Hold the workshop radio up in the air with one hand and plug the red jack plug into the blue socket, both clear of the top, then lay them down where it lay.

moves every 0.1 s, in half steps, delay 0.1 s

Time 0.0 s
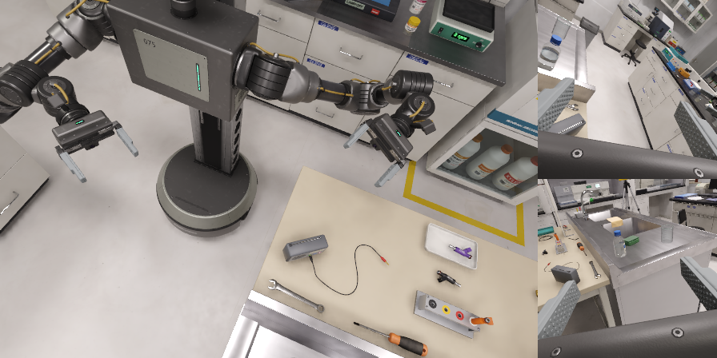C561 R433657334567512426427489432110e336684396 L574646339432514428430461560110e608684430

hold
R500496500 L500496500
R500488500e500488500 L500488500e500488500
R500476500e500478500 L500476500e500476500
R499464502e499466502 L499464502e499464502
R499456502e500456500 L499454502e500456500
R499444502e499442497 L499444502e503448497
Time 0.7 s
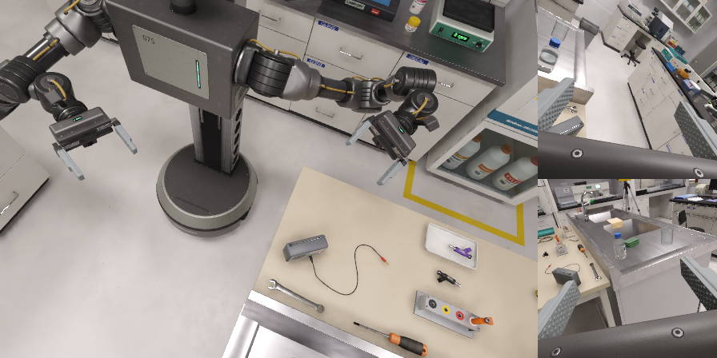C561 R433653334567512427427489432110e336680396 L574642339432514428430461560110e608680430

R500440500e498438495 L500440500e503444497
R500446500e499444497 L500446500e503448499
R500452500e500450500 L500452500e500452500
R500452500e500452500 L500452500e500452500
R500450500e500452500 L498452499e500452500
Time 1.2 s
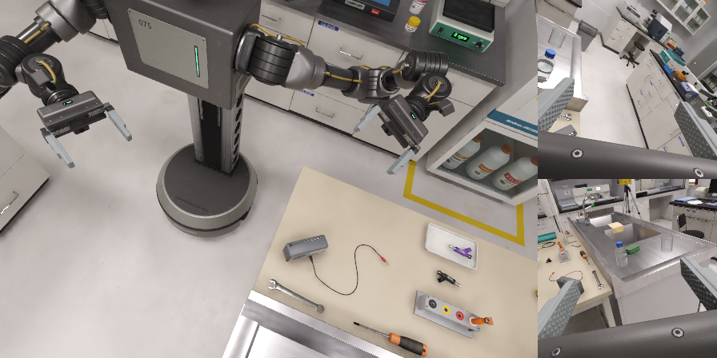C561 R433640334567512427427489432110e336667395 L574629339432514428430462560110e608667429

R500450500e500452500 L500452500e500452500
R500450500e500452500 L500450500e500452500
R500454500e499456502 L500454500e499454502
R500452500e500452500 L500450500e500450500
R498450499e500450500 L500450500e500450500
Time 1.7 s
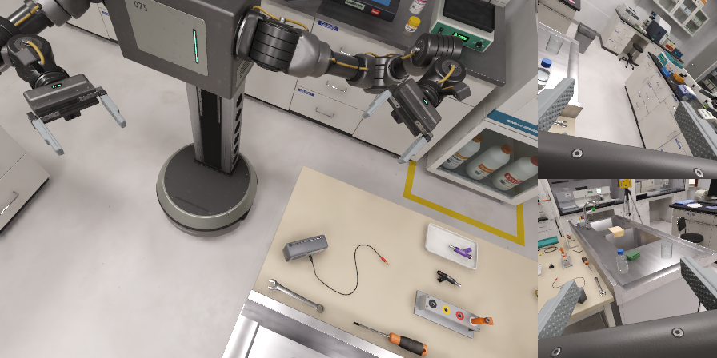C561 R433627334567512427427489432110e336653395 L574616339432514428430461560110e608654429

R497452501e500452500 L499450502e500452500
R499454502e500456500 L499454502e499456502
R500456500e500456500 L500456500e500456500
R500454500e500454500 L500456500e500456500
R500456500e500456500 L500456500e500456500
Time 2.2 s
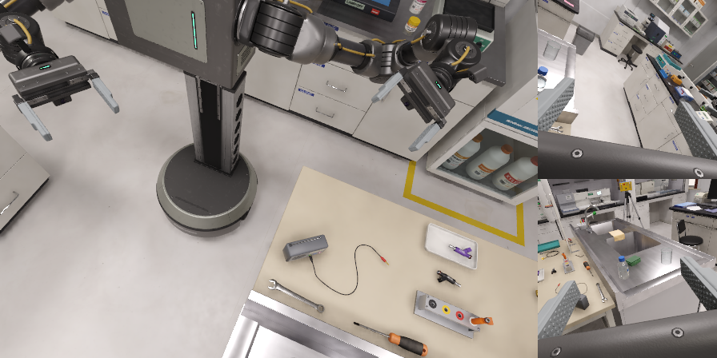C561 R433616334567512426427489432110e336642395 L574605339432514428430461560110e608642429

R500458500e499458502 L500458500e499458502
R500462500e501462503 L498460499e497460501
R500470500e502472507 L498470499e496466505
R499480502e502484505 L499480502
Re501494503 L499492502
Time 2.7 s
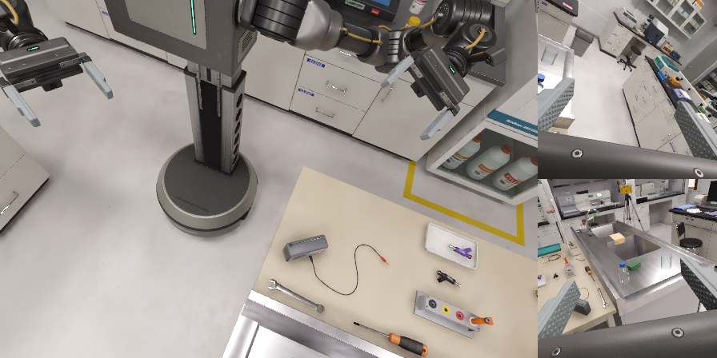C561 R433607334567512426427489432110e336634396 L574596339432514428430461560110e607634430

R500498500
hold
L501498498
hold
R499500502 L500502500500500500464
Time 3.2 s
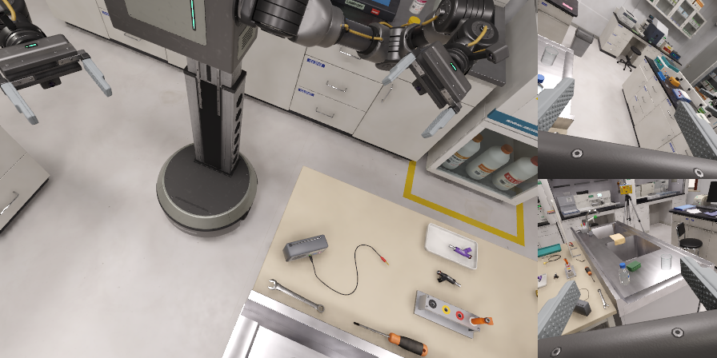C561 R433607334567512427427489432110e336634396 L574596339432514428430461560110e607634430

R502504501504502495500 L494524494501506492500
R504512501508506490500 L489552483502512484500
R507520498513508488500 L484582473504518476500
R507524498516510486500 L482596468506522470500e512472483
R510526497517510483500 L482604468507524469500e515466476
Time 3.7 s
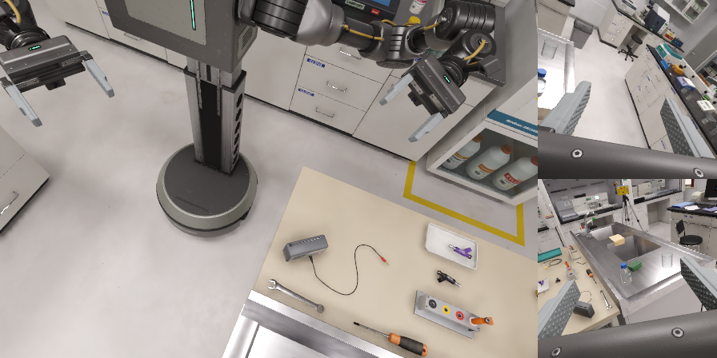C561 R434609334565512425425495434110e337636396 L573604336428520433431467564074e608632430

R509526499518510481500 L481606470506524466500e515466469
R509526499518510481500 L481604470506524466500
R508526501519512482500 L481604470506524466500
R508528501519512482500 L484602469506524466500
R509528499519512482500 L486602469506524466500e512462443
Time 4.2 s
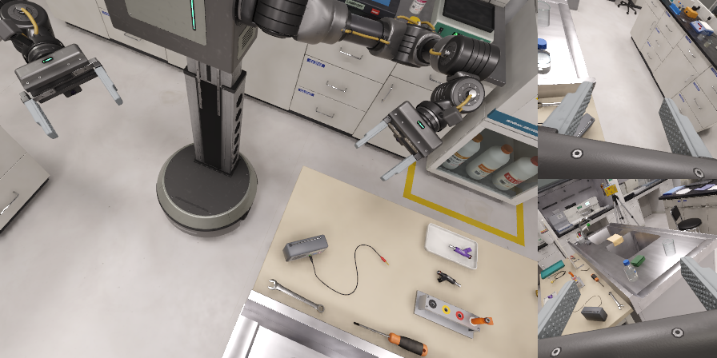C561 R436615334561514422421516441110e340640395 L568629329425543450438481576074e612623422

R509528499519512482500 L486602469506524466500e509468435
R509526499518512481500 L486602469506524466500
R509526499518512481500 L486602469506524466500
R509528499518510481500 L486602469506522466500
R508528501520510480500 L486604469506522466500
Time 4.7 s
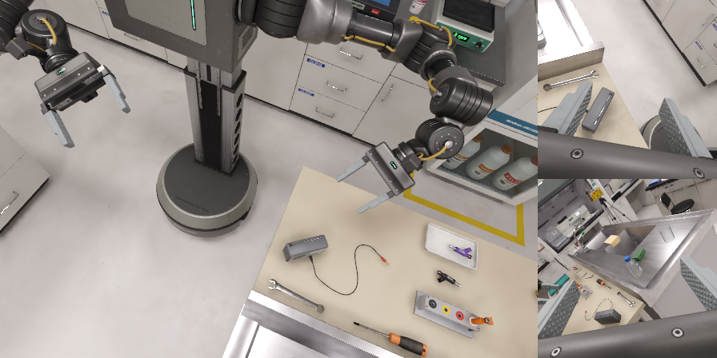C561 R438622334555518418420539455110e345644393 L565656320432567469453493588074e614612403

R508530501519512482500 L486604469506524466500e490472409
R509526499519512482500 L486606469505524468500e482478408
R509526499517510483500e512502491 L484608469505520470500e478482407
R509522499516510485500e509504493 L480606472503516475500
R508524503514508486500e509504493 L477602481502512482500
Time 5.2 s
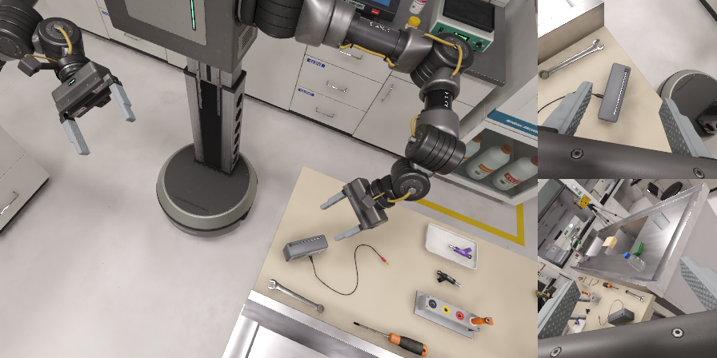C561 R440628334551522417423555468110e347644392 L561678313446582483468499595074e612607385

R506518500511508487500e508500495 L475584487
R504518501510506489500e506502496 L477570492499502496500
R504510501506504494500e504496495 L487542495
Re503498497 L494518498
hold
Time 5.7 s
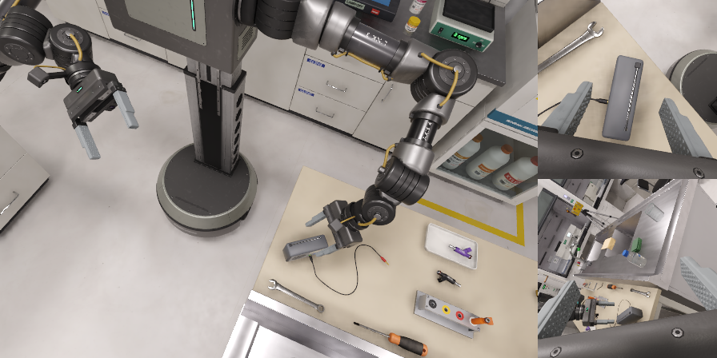C561 R442633334548525416427565478110e349645390 L556698310452587487473500596074e607606371

hold
hold
hold
L492522497
L484546496
